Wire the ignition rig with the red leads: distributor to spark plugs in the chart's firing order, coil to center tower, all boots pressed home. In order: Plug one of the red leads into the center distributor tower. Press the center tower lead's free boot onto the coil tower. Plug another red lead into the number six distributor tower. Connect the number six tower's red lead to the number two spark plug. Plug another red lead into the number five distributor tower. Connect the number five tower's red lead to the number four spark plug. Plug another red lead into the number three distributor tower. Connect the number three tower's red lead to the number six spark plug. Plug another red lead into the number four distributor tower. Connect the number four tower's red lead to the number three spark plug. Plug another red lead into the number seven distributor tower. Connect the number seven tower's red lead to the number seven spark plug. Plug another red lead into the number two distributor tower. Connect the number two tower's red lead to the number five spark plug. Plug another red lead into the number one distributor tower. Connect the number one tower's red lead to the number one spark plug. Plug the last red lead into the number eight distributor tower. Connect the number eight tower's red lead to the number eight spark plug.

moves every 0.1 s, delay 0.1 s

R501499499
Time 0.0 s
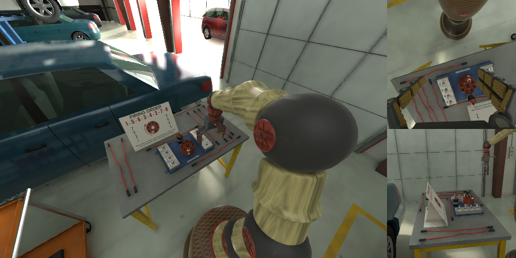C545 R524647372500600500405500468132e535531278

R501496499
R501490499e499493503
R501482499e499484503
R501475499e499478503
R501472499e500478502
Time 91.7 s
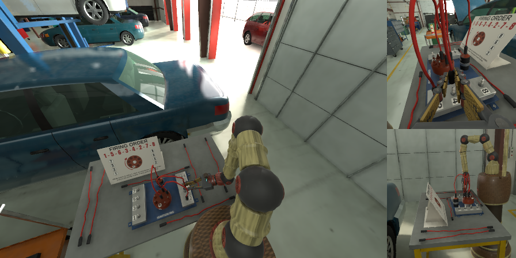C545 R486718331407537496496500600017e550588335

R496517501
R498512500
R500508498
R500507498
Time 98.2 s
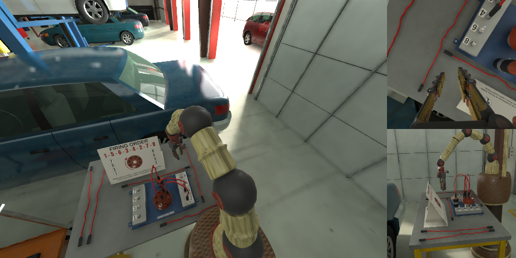C545 R468713388507600499440504420036e499569323

R454498486504466510500
R454498486503466511500
R455498487501467511500
R456498487500468511500
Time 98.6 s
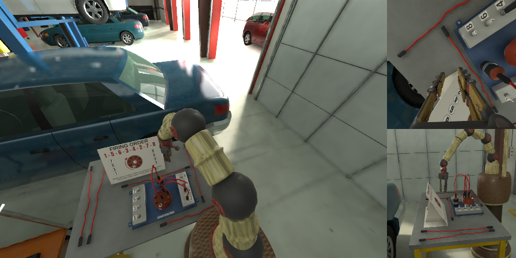C545 R449713383494600506482505402036e494567318

R460499489499471510500
R466499490499475508500
R477498493499482506500
R487498496499489505500
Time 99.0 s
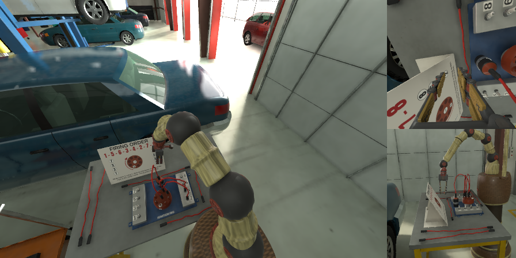C545 R433713379481598501522505403036e491570318

R495499497499495503500
hold
hold
hold
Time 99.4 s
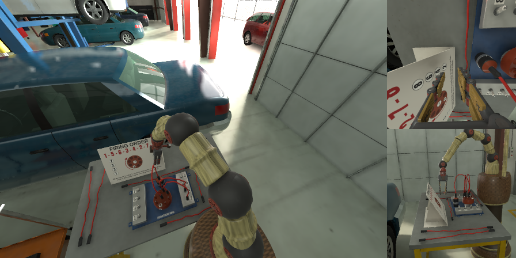C545 R428713377477597498532505405036e490572318

hold
R502498500
R504498500
hold
hold
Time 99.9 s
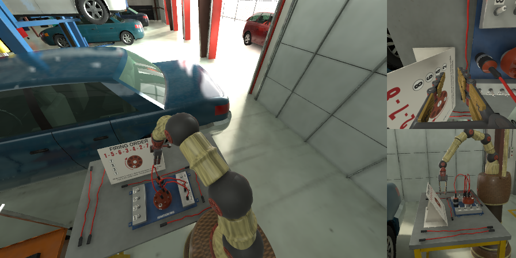C545 R429713378477597498532505405036e490572319

hold
hold
B499503500
B498510500
B496519500
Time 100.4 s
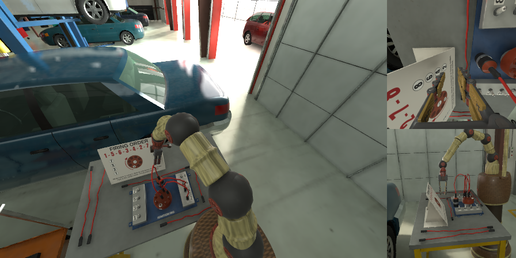C545 R429713377476597497532505405036e490572318

R499498498 B494528499
B493536499
B491542499
B490547500
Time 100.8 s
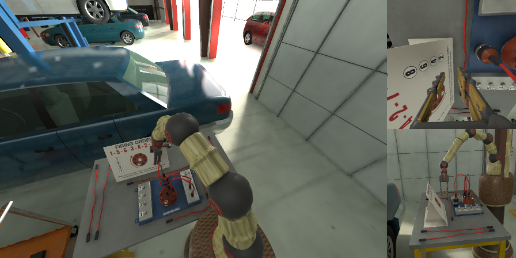C545 R428713377476597497532505405036e491572319

B489552500
B489555499
B488557499
B488557499
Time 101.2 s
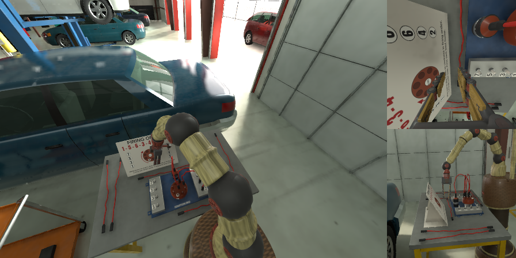C545 R429713378477597498532505405036e492572320

B488556499
B489553499
B490550500
B491544500
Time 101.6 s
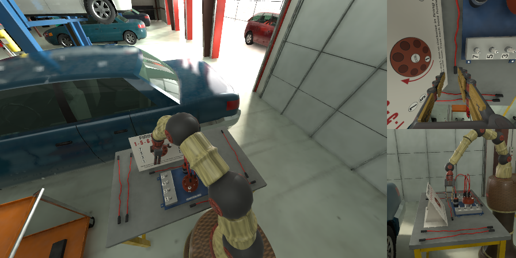C545 R429713378477597498532505405036e493571320

B492538499
B493530499
B495523500
B497514500
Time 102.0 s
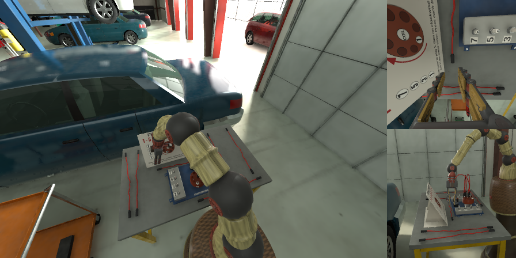C545 R430713378477597498532505405036e493571320

hold
hold
hold
hold
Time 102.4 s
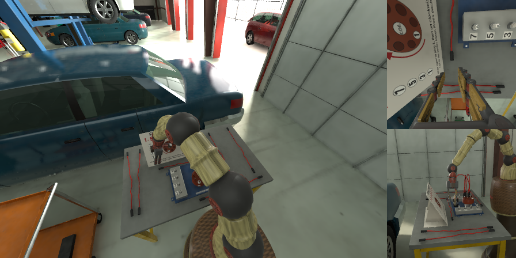C545 R430713378477597497532505405036e491571319

hold
hold
hold
hold
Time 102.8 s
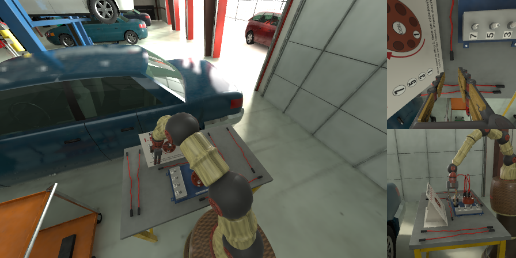C545 R429713378477597498532505405036e490572319

hold
R503504500502500499500
R503512500503500498500
R505525501506500496500
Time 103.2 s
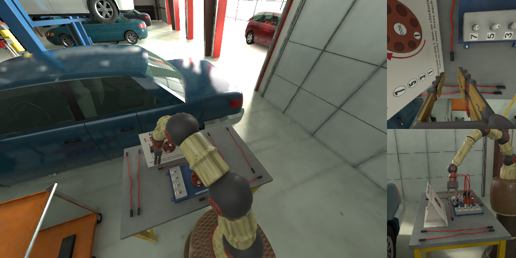C545 R429715378478597499532506405036e490572318

R506535503509500494500
R507542502509501494500
R507544501507501496500
R505539501505500498500
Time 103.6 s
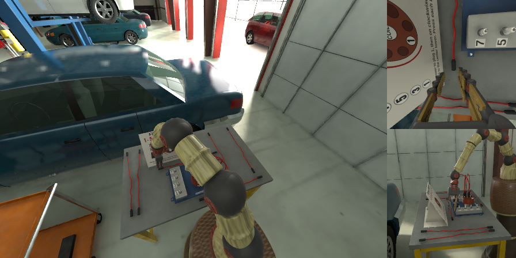C545 R431729379485599509532513406036e485578320

R504533500503500499500
R502526499
R502521498
R501513499
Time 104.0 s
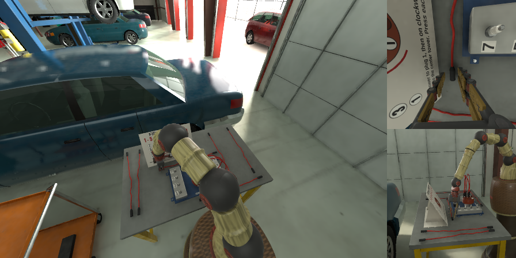C545 R432743379487598512532515406036e481588323

R501507499
R501502500
hold
hold
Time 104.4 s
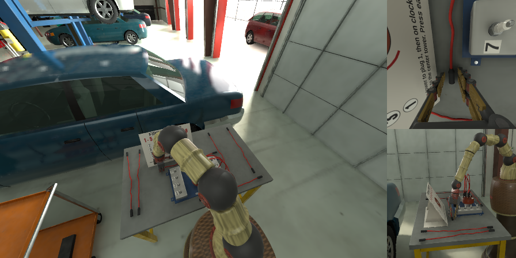C545 R432746379487598512532516407036e480591324

R502500500
R502501499500500500464
hold
hold
hold
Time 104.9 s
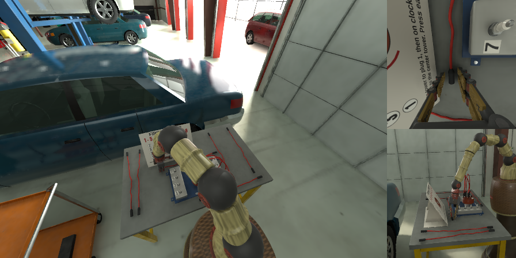C545 R432746380487598512532515406035e479591325

hold
R501500501
hold
hold
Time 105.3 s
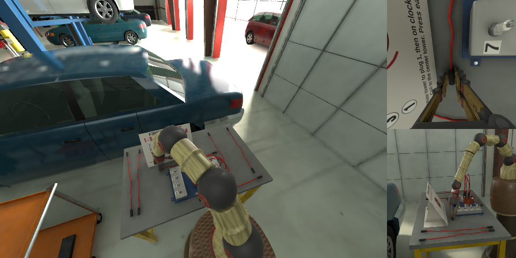C545 R432747379487598511532515406017e479592325

R501497500
R501486500
R501474500
R501466499
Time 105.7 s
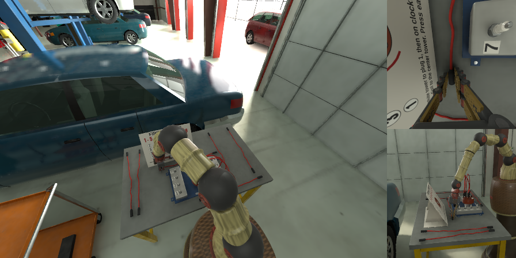C545 R433744379487598512532516406017e480591324

R502468498
R501479499
hold
hold
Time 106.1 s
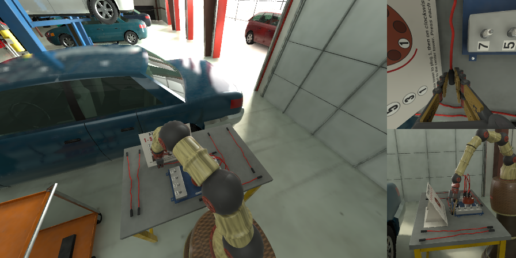C545 R432734380487598512532516407017e482582321

hold
hold
hold
hold
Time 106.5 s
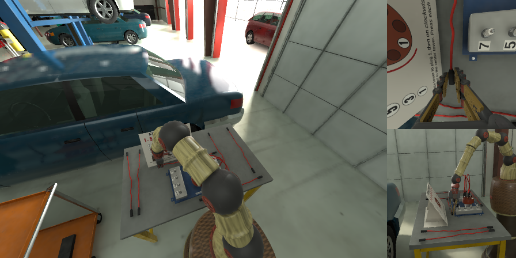C545 R432735379487598512532515406017e483583321

R501497498
hold
hold
hold
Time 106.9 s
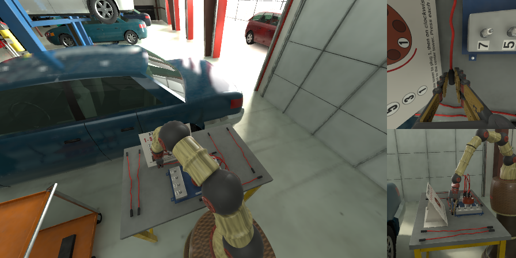C545 R432734379487598512532515406017e483582321

hold
R502497499
R503496498501500498500
R504493497501499496500
R506489496502499492500
R509485494503499488500
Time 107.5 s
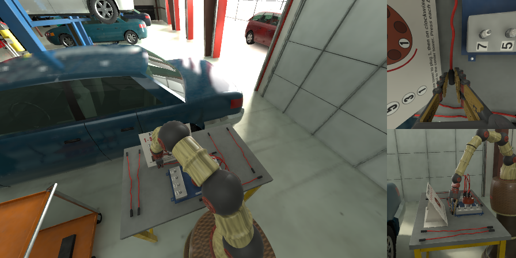C545 R433733379489599512533515407017e482582320

R513480492505498483500
R516475490507498479500
R518470490508497476500
R519469489509497474500
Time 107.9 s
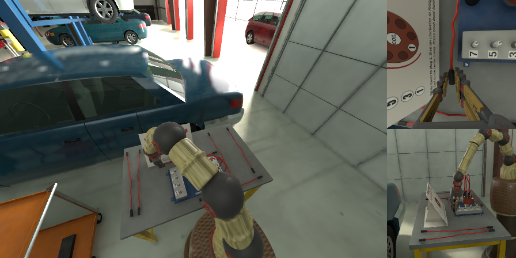C545 R437727376509598518538513408017e479578314

R520469489510496473500
R521470488511496473500
R525473487512496474500
R529476484512497474500
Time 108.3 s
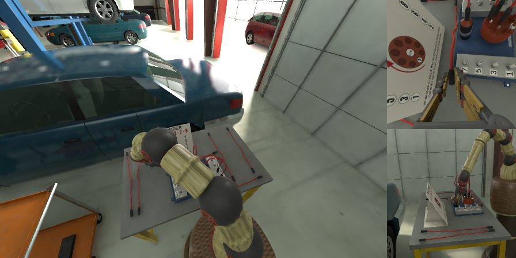C545 R445715372540586531547510412017e473577306

R535481482512497474500
R539486480512498475500
R546492477513498475500
R551496475513498476500
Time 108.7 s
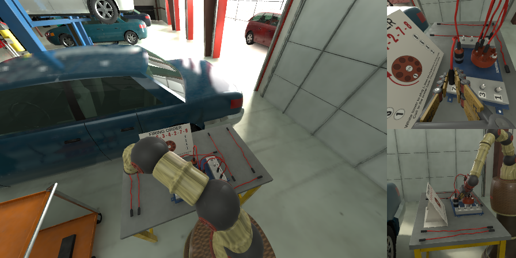C545 R457708366564562545553506415017e467580300

R554499475513498476500
R555501476512499478500
R553504481511499480500
R548504487509499484500
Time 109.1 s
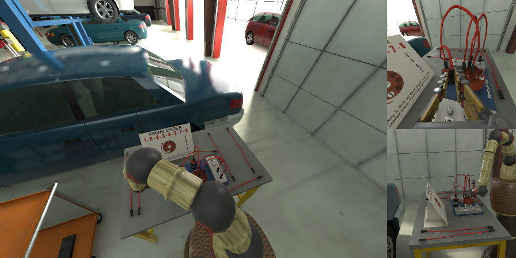C545 R477707356578531555557503418017e461590297

R540505492507500488500
R531505496505500492500
R521505499503500495500
R512503502
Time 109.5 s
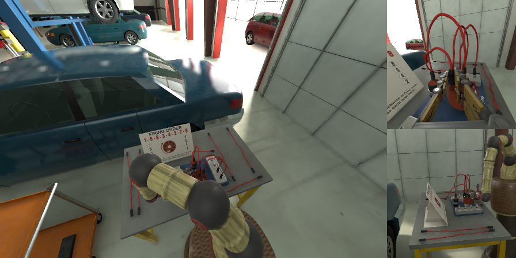C545 R493710352581511558558500419017e459600299

R506501501
R503499500
hold
hold
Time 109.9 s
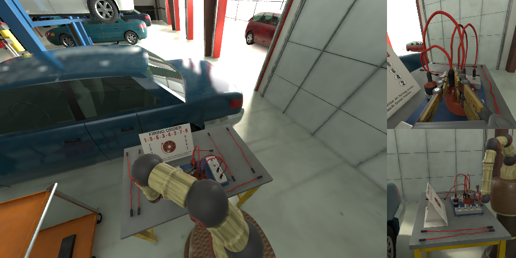C545 R496711353581509558558500419017e460602300

hold
hold
R501499501
hold
R501499500
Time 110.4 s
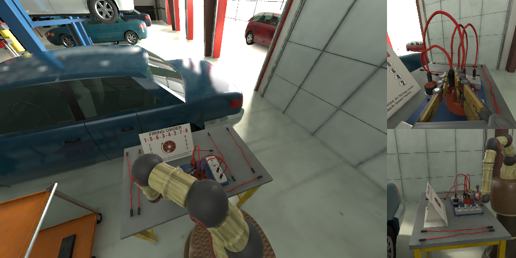C545 R496711353581509558558500419017e460602301

hold
hold
hold
hold
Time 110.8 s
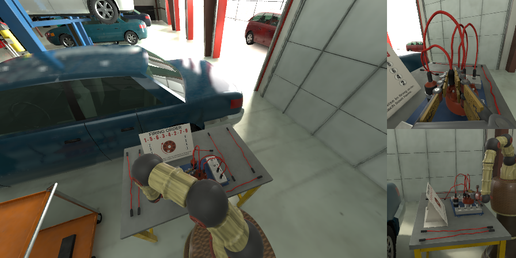C545 R496711353581509558558500419017e460602301

R502493500
R503488501
R504484501
R505486501
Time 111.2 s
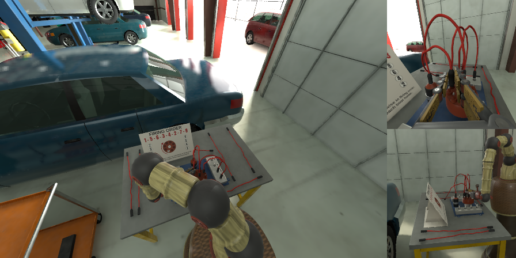C545 R496709354581509558558500419017e460600301

R503490501
hold
hold
hold
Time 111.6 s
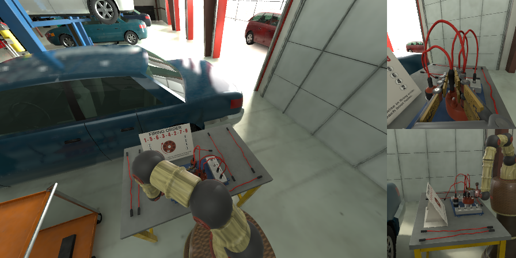C545 R497706354581509558558500419017e462597301

hold
R500507495501500498500
R498515493502500497500
R498521493502500497500
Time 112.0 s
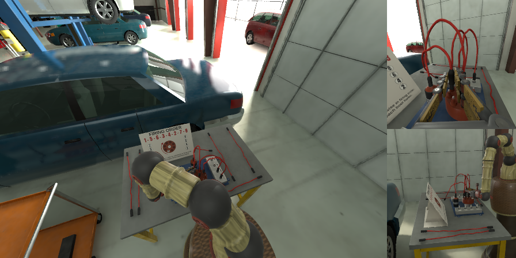C545 R496708353581507558558499418017e461599301

R498520496
R501516498
R502511499
R502508499
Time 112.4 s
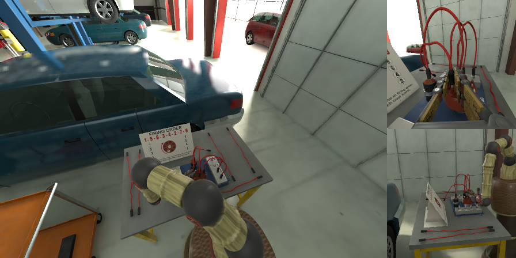C545 R496715352581505558558499418017e457609301

R502508499
R501507499
R501506500
hold
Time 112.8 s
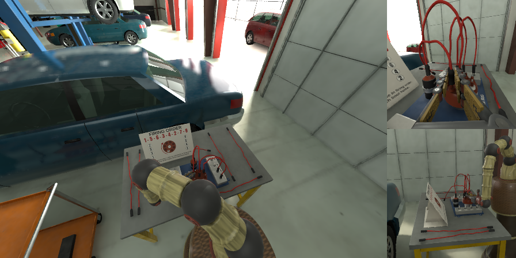C545 R496719352581505558558499418017e456612301

hold
hold
R501502499
R501505499
R501507499
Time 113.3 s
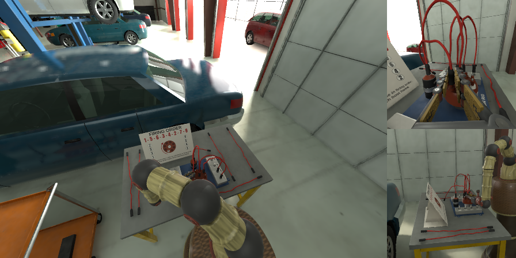C545 R496720352581505558558499419017e456613302

R501508499
R501508499
R501509499
hold
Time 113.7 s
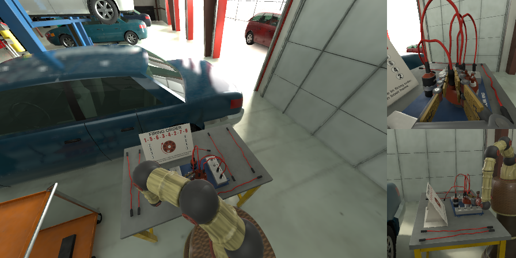C545 R495722352581504558558500419017e455617302

hold
hold
R501501498
R502497498
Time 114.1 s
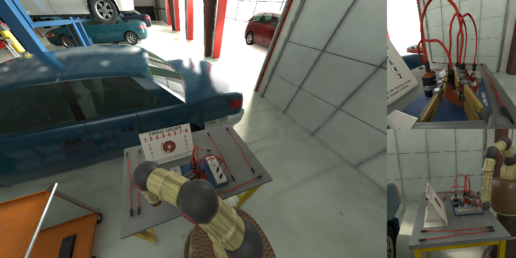C545 R495723353581503558558500419017e455618303

hold
hold
hold
hold
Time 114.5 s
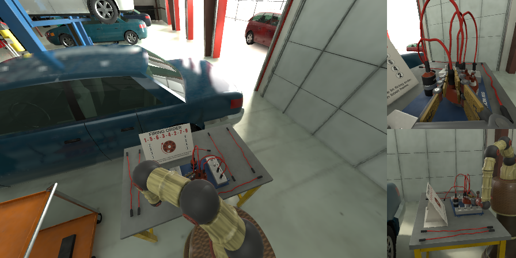C545 R496722352581505558558499419017e456615301

R501499498500500500510
R501499498500500500509
hold
hold
hold
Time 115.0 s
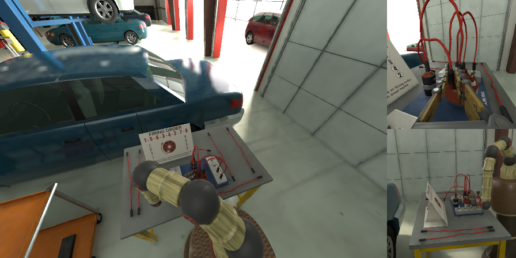C545 R496723352581505558558500419023e455616301

hold
R502498499
R500498497
R497498495
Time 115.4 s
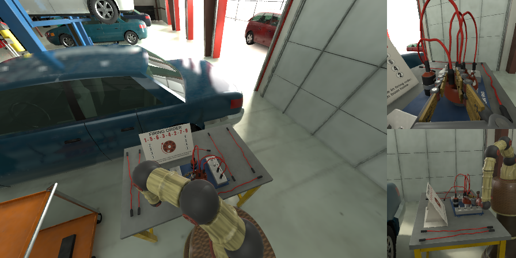C545 R496723352581505558558499419025e456615301

R492497492
R487494489
R481488485
R477481482
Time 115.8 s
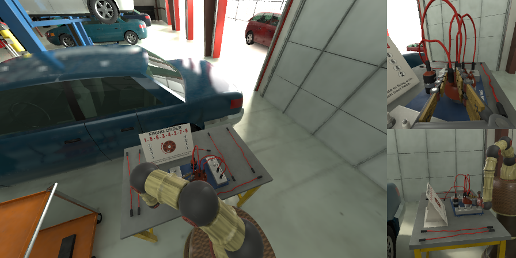C545 R492722349581505558558499419026e454615298

R474472480500501500500
R474463479500502501516
R476455481499503502500
R480449485498503504500
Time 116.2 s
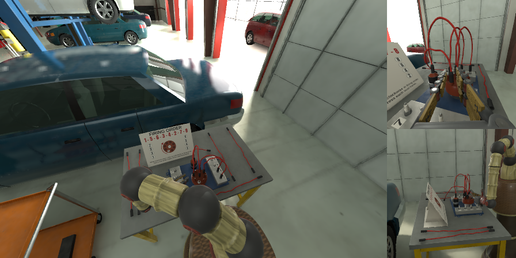C545 R482712342581506558558500418026e452607290

R486444491497503505500
R491441496496504507500
R495439500496505509500
R496438504496506510500
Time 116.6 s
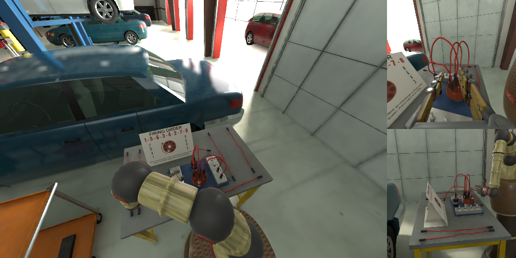C545 R475691338583514554555500416042e459585285

R498438508495509511500
R499439512495513511500
R503444519495518512500
R508452526496523513500
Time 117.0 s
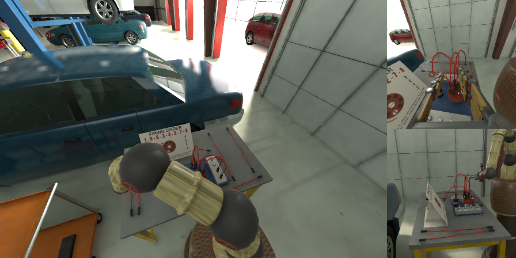C545 R473667341585531543545502411042e474563284

R516464534497525515500
R523476540498526516500
R532487544500526516500
R536494547501526516500
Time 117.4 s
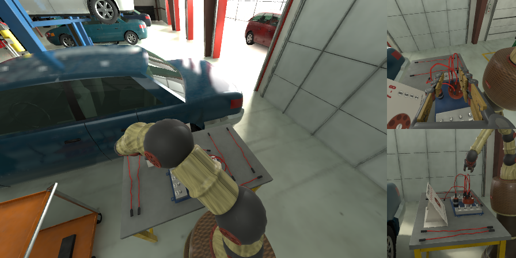C545 R478652353585551512513503401042e487554294

R538498548503526516500
R538499549505526516500
R538500548507525516500
R539500548508525516500
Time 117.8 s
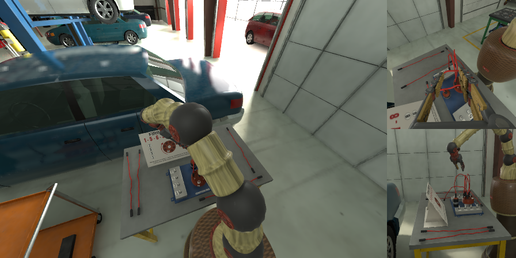C545 R492651372571569484474504403042e499554308

R539499547509525515500
R539499547510525514500
R539500547512525513500
R538502546513526511500
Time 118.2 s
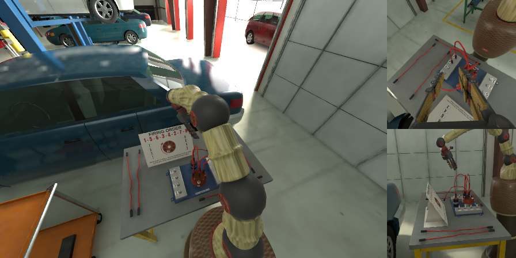C545 R507652391547584472441506420042e512556319

R537507542513526509500
R535514537512526507500
R531526530509527504500
R526536524506528502500
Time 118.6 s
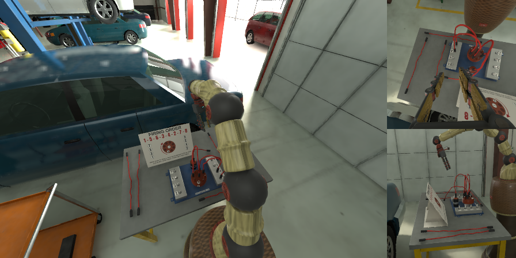C545 R522655409524593473415507448042e523559327

R520547519503528500500
R515553517501528499500
R513556514500528499500
R513556513500528500500
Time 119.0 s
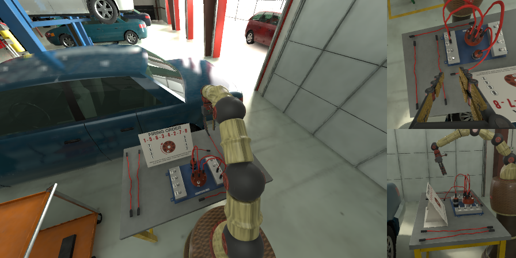C545 R531672418512595470401508485042e530571339

R513555513500528500500
R513556512499528500500
R512556513499527500500
R512557513500527500500
